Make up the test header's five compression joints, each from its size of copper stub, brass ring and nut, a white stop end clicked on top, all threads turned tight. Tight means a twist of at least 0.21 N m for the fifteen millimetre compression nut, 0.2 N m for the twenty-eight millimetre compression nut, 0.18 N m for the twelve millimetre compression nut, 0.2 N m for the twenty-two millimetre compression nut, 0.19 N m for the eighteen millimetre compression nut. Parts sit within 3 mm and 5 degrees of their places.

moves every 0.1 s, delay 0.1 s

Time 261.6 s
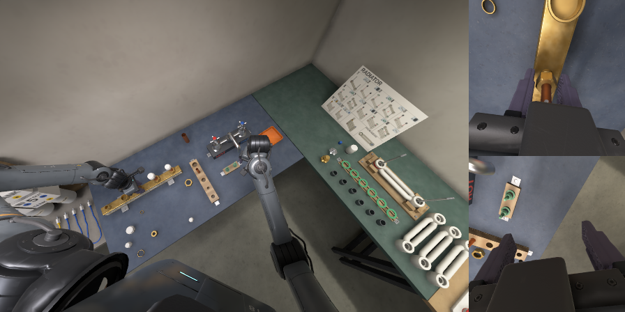C569 R522681308500600500592500462094e542642222 L375720288500600500437500578034e356580266 E522569

L501500500500444500500
L500500500500443500500
L500500500500443500500
L500500500500444500500
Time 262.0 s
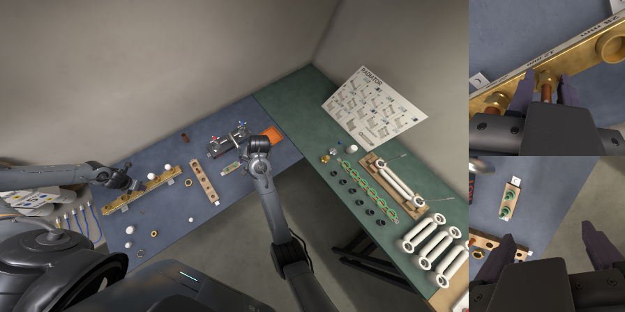C569 R522681308500600500592500462094e542642222 L375720288500600500400500503034e356580266 E522569

L500500500500443500500
L500500500500443500500
L500500500500443500500
L500500500500444500500
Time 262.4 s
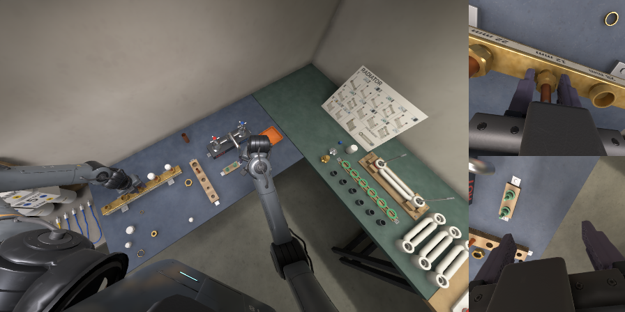C569 R522681308500600500592500462094e542642222 L375720288500600500432500426034e356580266 E522569

L500500500500445500500
L500500500500453500500
L500500500500464500466
L500500500500480500500
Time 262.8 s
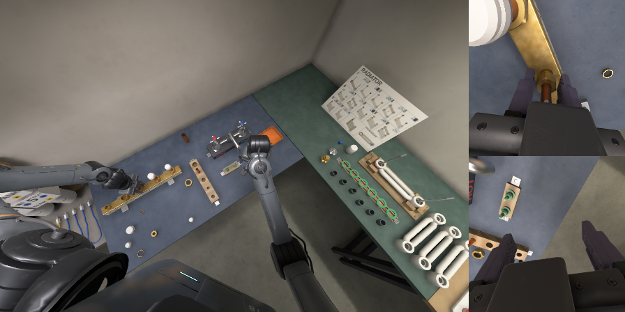C569 R522681308500600500592500462094e542642222 L375720288500600500505500400034e356580266 E522569

L500500500500493500500
hold
hold
hold
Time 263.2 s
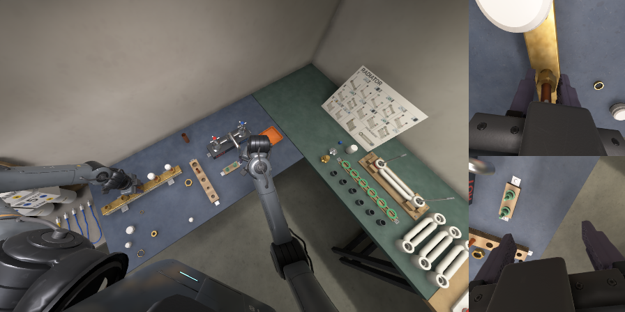C569 R522681308500600500592500462094e542642222 L375720288500600500524500403025e356580266 E522569

hold
hold
L500500500500517500500
L500500500500534500500
L500500500500546500500
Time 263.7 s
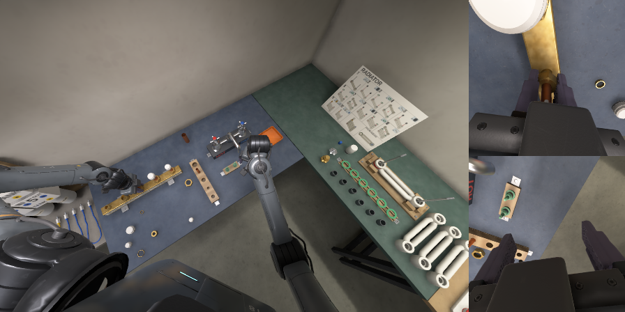C569 R522681308500600500592500462094e542642222 L375720288500600500514500401024e356580266 E522569

L500500500500552500500
L500500500500555500500
L500500499500556500500
L500500499500557500500
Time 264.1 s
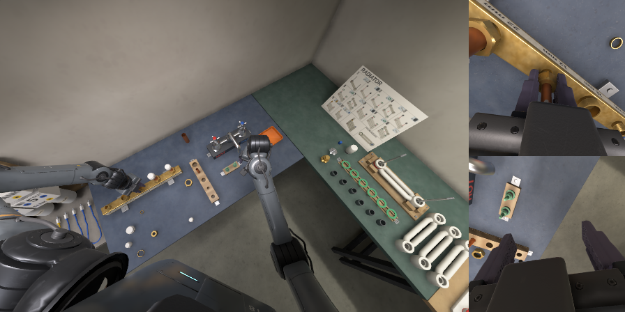C569 R522681308500600500592500462094e542642222 L375720288500600500442500418024e356580266 E522569

L500500499500556500500
L500500499500556500500
L500500499500556500500
L500500499500556500500
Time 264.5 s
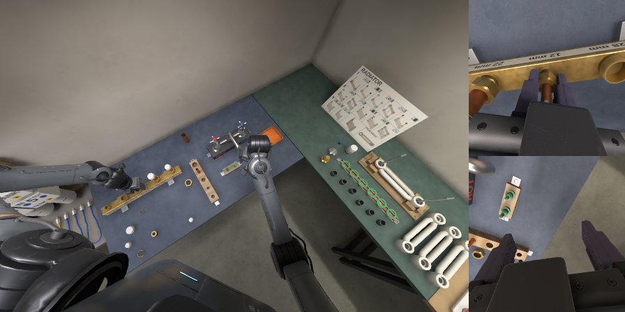C569 R522681308500600500592500462094e542642222 L375720288500600500400500490024e356581266 E522569

L500500499500556500500
L500500499500556500500
L499500499500554500500
L499500499500543500500
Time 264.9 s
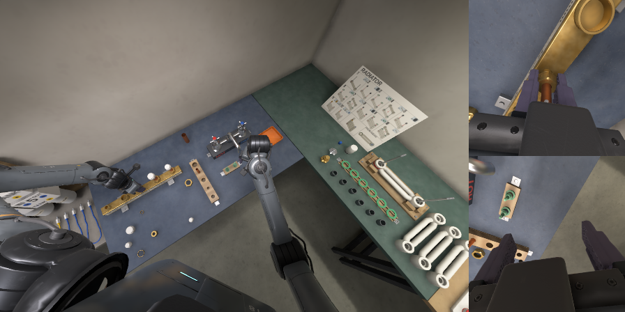C569 R522681308500600500592500462094e542642222 L375720288500600500427500568024e356581266 E522569

L499500499500530500500
L499500499500521500500
L499500499500515500500
L499500500500513500500
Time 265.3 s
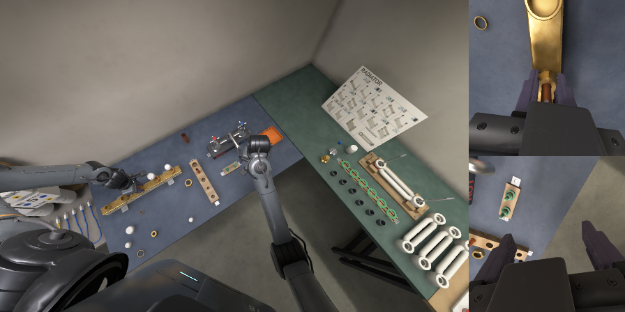C569 R522681308500600500592500462094e542642222 L375720288500600500469500595024e356581266 E522569

L499500500500513500500
L499500500500510500500
L500500500500507500500
L500500500500506500500
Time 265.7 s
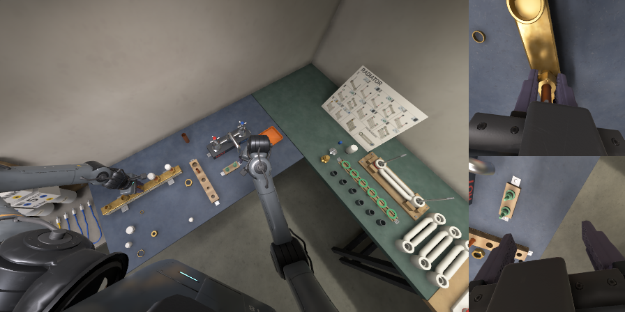C569 R522681308500600500592500462094e542642222 L375720288500600500485500599025e356580266 E522569

L501500500500506500500
L501500500500505500500
L501500500500506500500
L500500500500509500500
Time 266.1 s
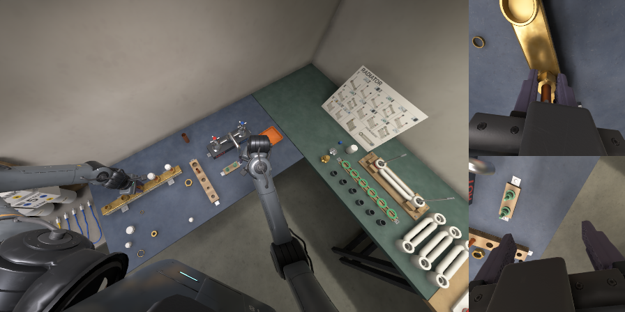C569 R522681308500600500592500462094e542642222 L375720288500600500492500600026e356581266 E522569

L500500500500511500500
L500500500500508500500
hold
hold
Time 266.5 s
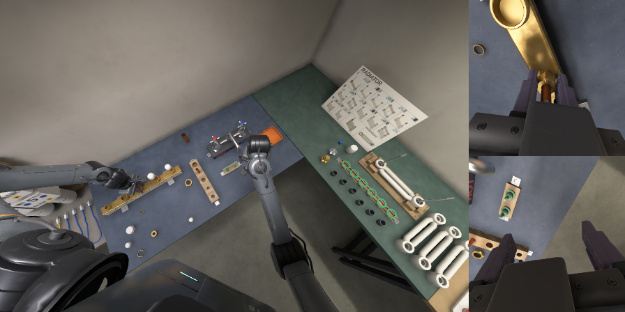C569 R522681308500600500592500462094e542642222 L375720288500600500503500600027e356581266 E522569

L500500500500501500510
L500500500500501500508
hold
hold
L500498500
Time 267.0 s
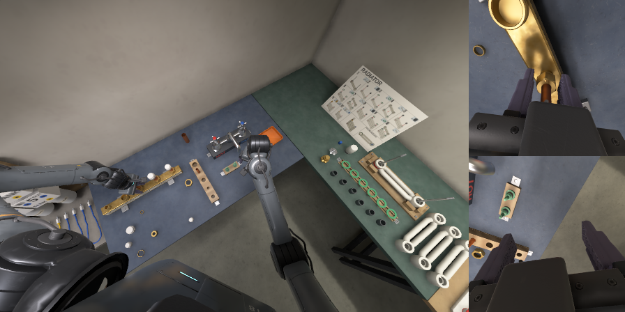C569 R522681308500600500592500462094e542642222 L375720288500600500504500600035e356581266 E522569

L500491500
L500480500
L499464500
L500452500500499500505
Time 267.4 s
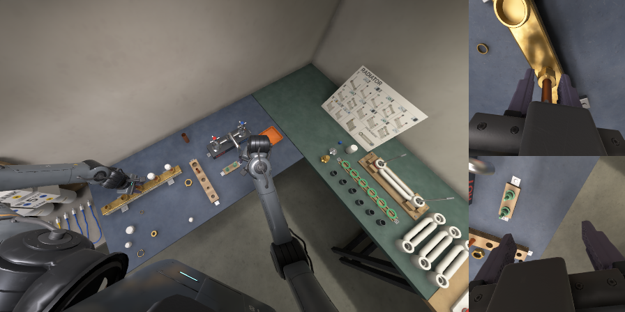C569 R522681308500600500592500462094e542642222 L375716288500600500504500600035e355576266 E522569

L504454498500491500500
L510464494500481500500
L518479489500467500500
L524492486500454499500
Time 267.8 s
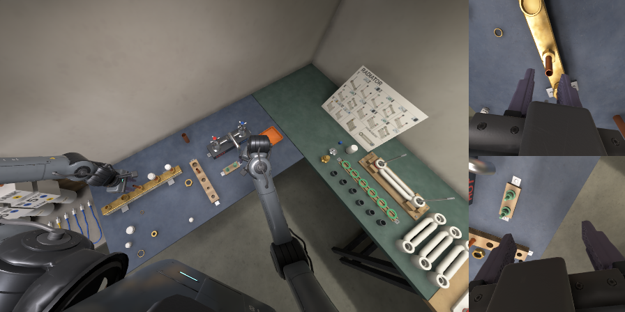C569 R522681308500600500592500462094e542642222 L377697287500600501490499600035e354559263 E522569

L526499485500448499500
L527502484499447500500
L527505484499447500500
L527508484500447500500
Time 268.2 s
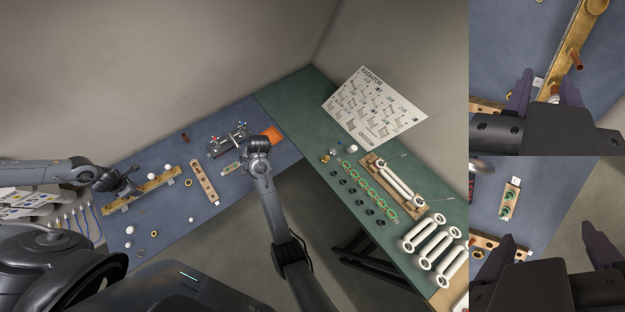C569 R522681308500600500592500462094e542642222 L388695281500600500425500567040e354560263 E522569

L526510484500447500500
L526513484500446500500
L526515485500447500500
L527516484500447500500
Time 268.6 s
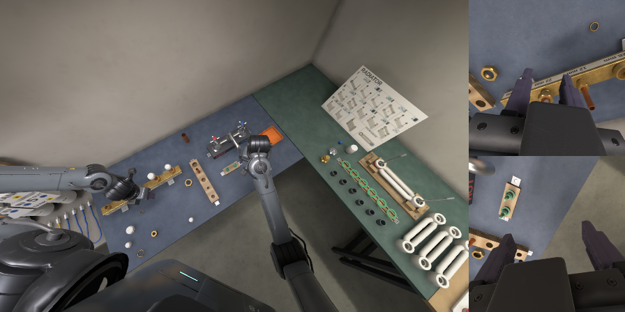C569 R522681308500600500592500462094e542642222 L399699274500600500400500492040e354568265 E522569

L527516484500447500500
L527516484500447500500
L526516485500446500500
L526516485500446500500
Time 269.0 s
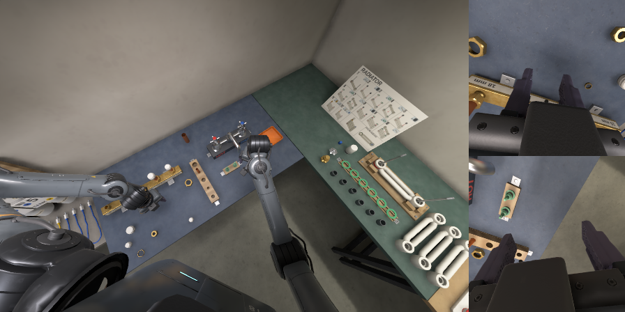C569 R522681308500600500592500462094e542642222 L411706267500600500436500423040e357582266 E522569

L526516485500447500500e511531503
L526516484500447500500
L527516485500447500500
L527516484500447500500
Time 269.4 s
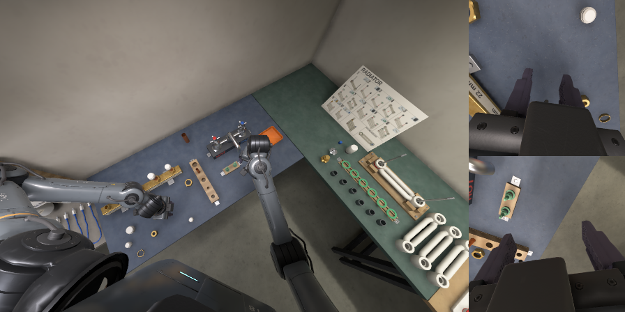C569 R522681308500600500592500462094e542642222 L423713260500600500512500401040e361595267 E522569

L526516485500447500500
L526516485500447500500
L525515485500449500500
L524514486500453500500
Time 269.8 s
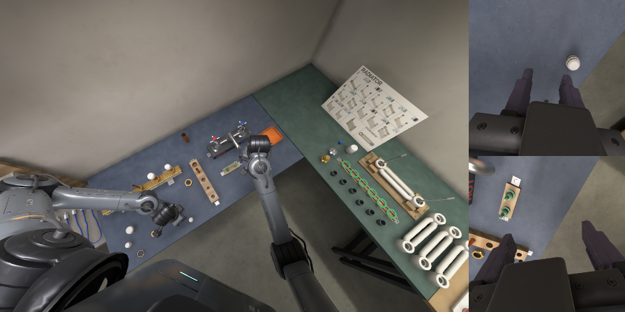C569 R522681308500600500592500462094e542642222 L434721253500600500580500440040e367610263 E522569

L518511490500464500500
L512507494500476500500e507512493
L505503497500488500500
hold
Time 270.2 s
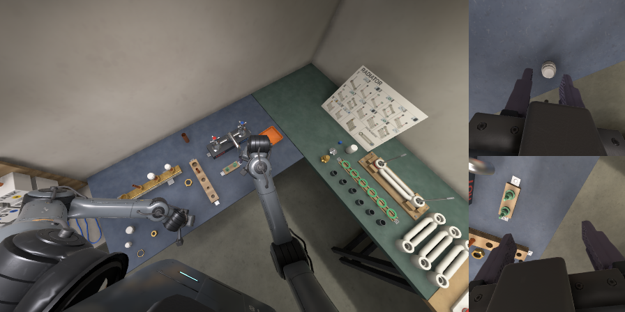C569 R522681308500600500592500462094e542642222 L443726248500600500600500492040e371619257 E522569

hold
hold
L500505501
L500512501
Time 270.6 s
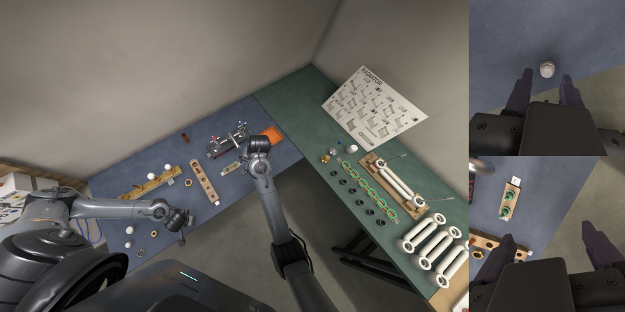C569 R522681308500600500592500462094e542642222 L443726248500600500600500495040e371619257 E522569

L501517500
L501519500
L500516500
L500510500
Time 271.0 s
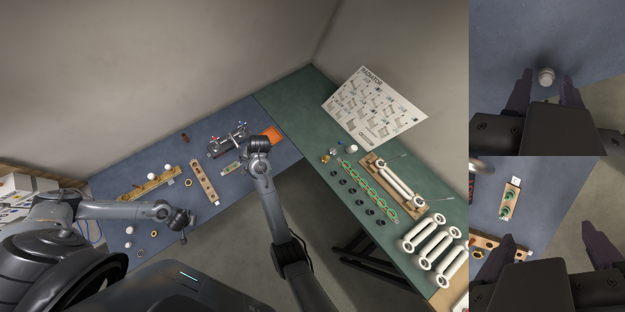C569 R522681308500600500592500462094e542642222 L443733248500600500600500495040e374622256 E522569

L500505500
hold
hold
L500499500501500500460
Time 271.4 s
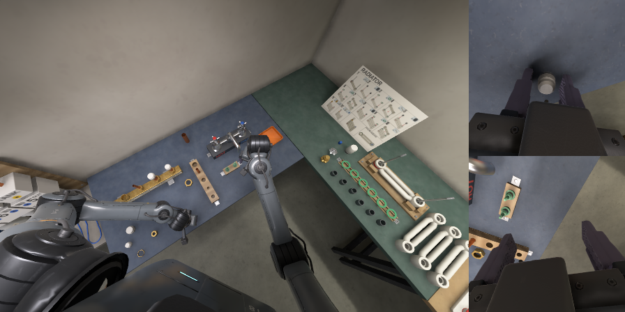C569 R522681308500600500592500462094e542642222 L443736248500600500600500495040e375624256 E522569

hold
hold
hold
hold
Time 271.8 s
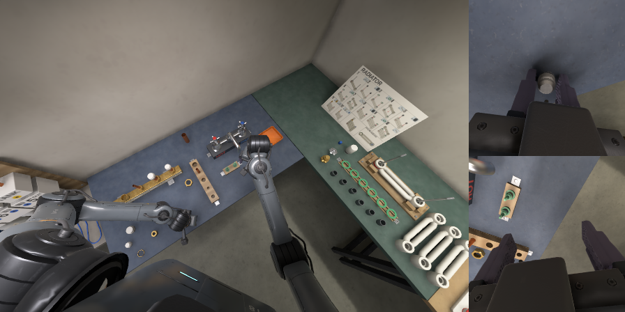C569 R522681308500600500592500462094e542642222 L443736248500600501600500495023e374624256 E522569

hold
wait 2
L499492501
L496484502500499499500
L485479509499496500500
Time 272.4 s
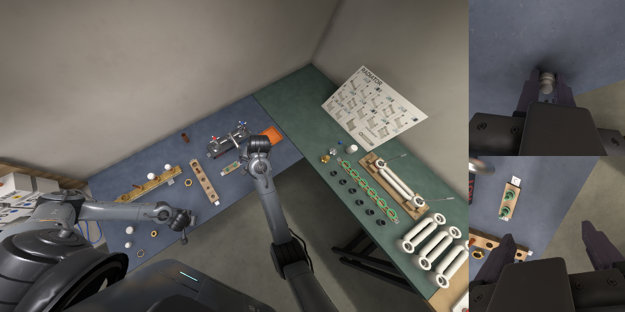C569 R522681308500600500592500462094e542642222 L443734248500600501600500494023e374623256 E522569

L473477516499493500500
L462474523500490500500
L455472526500489500500
L453472527500488500500
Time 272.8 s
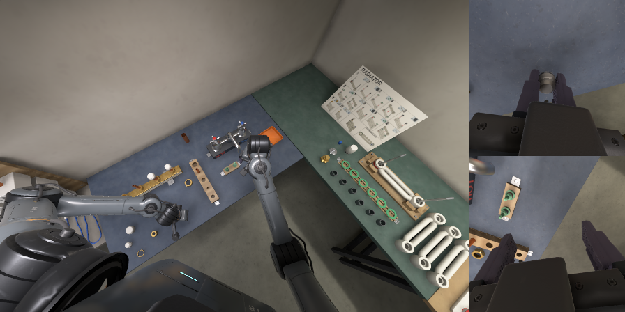C569 R522681308500600500592500462094e542642222 L432724255500600500600500505023e365611258 E522569

L453471528500488500500
L453471528500488500500
L453472528500488500500
L453472529500488500500
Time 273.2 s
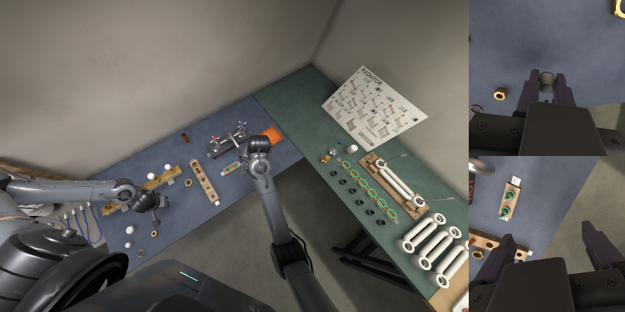C569 R522681308500600500592500462094e542642222 L411711267500600500597500523023e356586263 E522569

L453472528500488500500
L452475528500488500500
L453481528500488500500
L458491525500489500500
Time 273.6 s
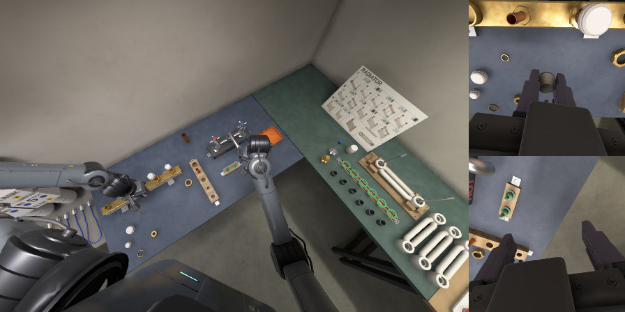C569 R522681308500600500592500462094e542642222 L390699279500600500592500540023e355563267 E522569

L465500521500491500500
L476504514500494500500
L486504508500497500500
L494503504
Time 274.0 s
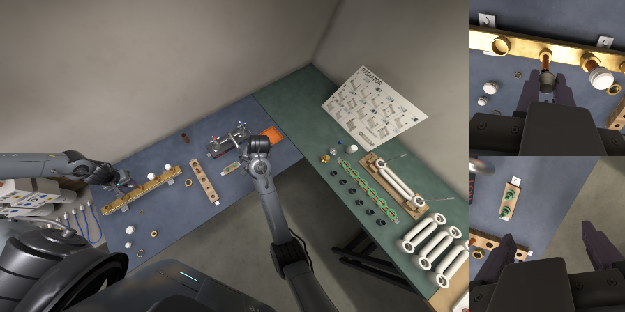C569 R522681308500600500592500462094e542642222 L375697289501600500585500552023e356558267 E522569

hold
hold
hold
L501500499
L502502498
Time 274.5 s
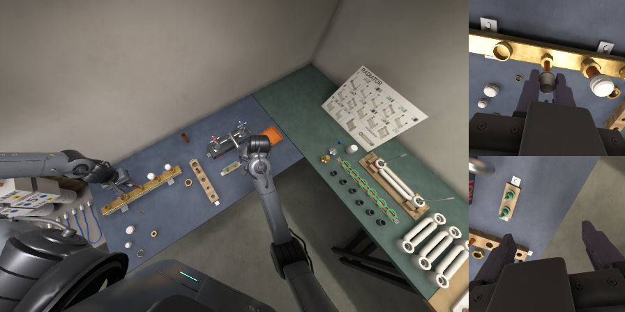C569 R522681308500600500592500462094e542642222 L374698290500600500585500553023e356559267 E522569

L502503497
L502504496
L502504497
L502504499
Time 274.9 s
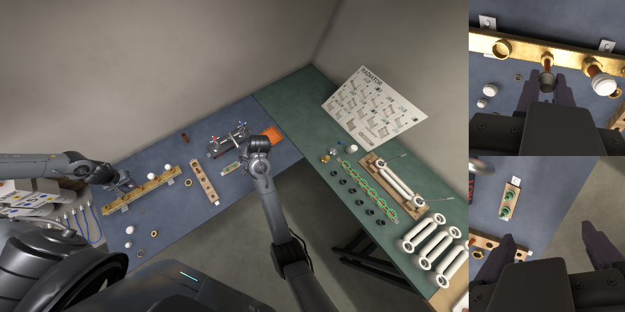C569 R522681308500600500592500462094e542642222 L374699288500600500585500553023e356560267 E522569

L501504500
L500504500
L500504500
L500505500
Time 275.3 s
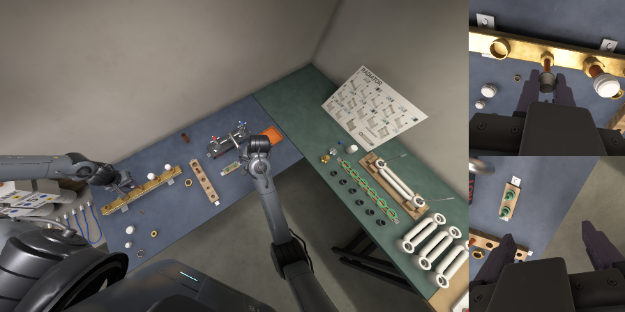C569 R522681308500600500592500462094e542642222 L375701288500600500585500553023e355561266 E522569

L500505500
L500505500
L500505500
L500505500
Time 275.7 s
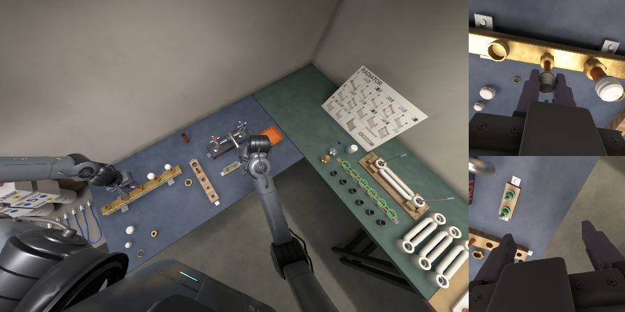C569 R522681308500600500592500462094e542642222 L375703288500600500585500553023e355564266 E522569

L500505500
L500504500
L500503500
L500500500
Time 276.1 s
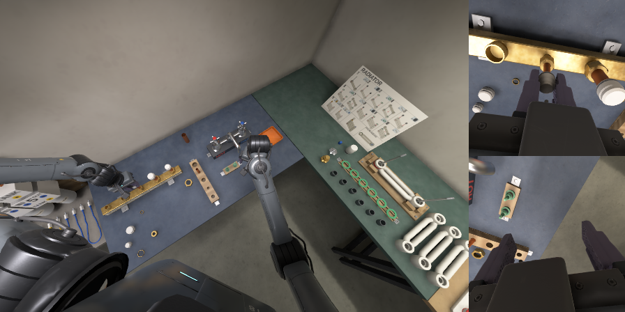C569 R522681308500600500592500462094e542642222 L375705288500600500585500553023e355566266 E522569

hold
hold
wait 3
L500500500500499500510
hold
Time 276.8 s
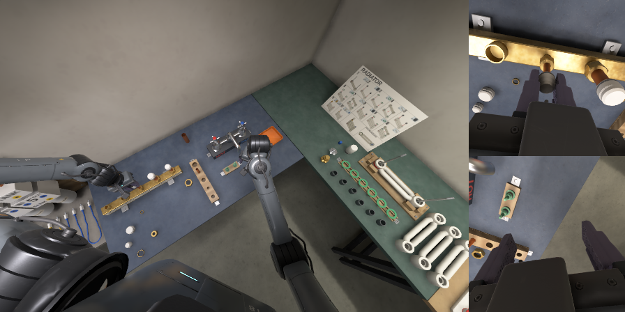C569 R522681308500600500592500462094e542642222 L375705288500600500585500553023e355566266 E522569

hold
hold
hold
hold
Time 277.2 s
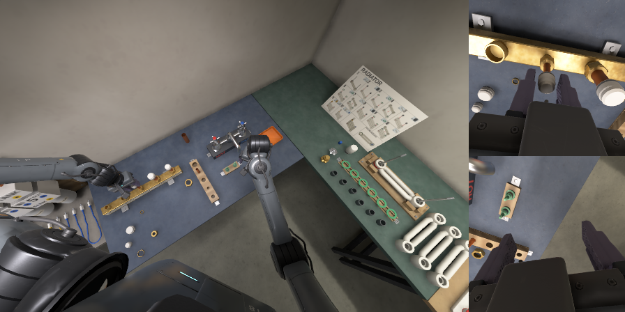C569 R522681308500600500592500462094e542642222 L375705288500600500584500554033e355566266 E522569

L500496500
L500489500
L500486500
L499487500
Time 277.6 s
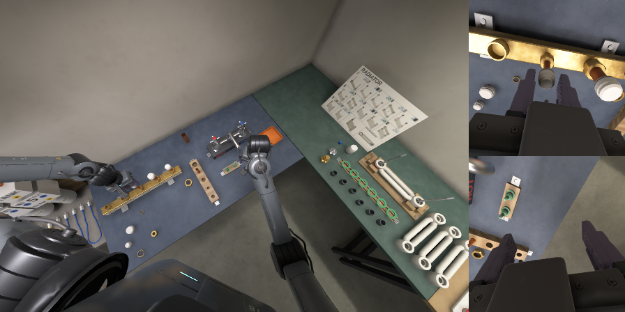C569 R522681308500600500592500462094e542642222 L375702288500600500584500554033e355563266 E522569

L500491500
hold
hold
L500500500500500500467
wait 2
